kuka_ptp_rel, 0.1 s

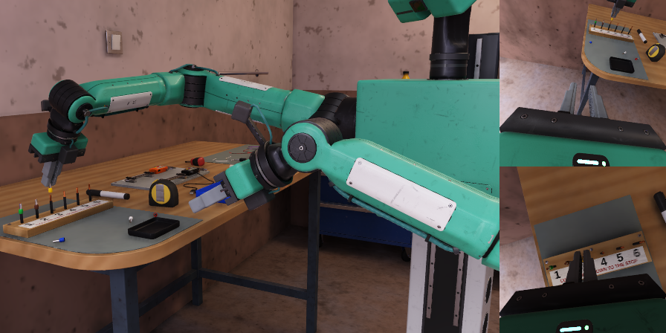R joints -35 104 31 87 -108 87 -87, 527 -732 940, 3 -50 -87, -100 -6 0, 4. L joints 73 8 -67 96 -107 51 2, 560 -230 976, 15 -85 -50, -98 -18 0, 22. Torso joints 503. Camera 1104 266 1179, -79 -59 -19, -60 80 0

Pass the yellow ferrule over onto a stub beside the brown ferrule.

R: PTP_REL {A1 -0.18, A2 -0.14, A3 -0.20, A4 0.08, A5 -0.13, A6 -0.35, A7 0.17}
R: GRIP(0.5)
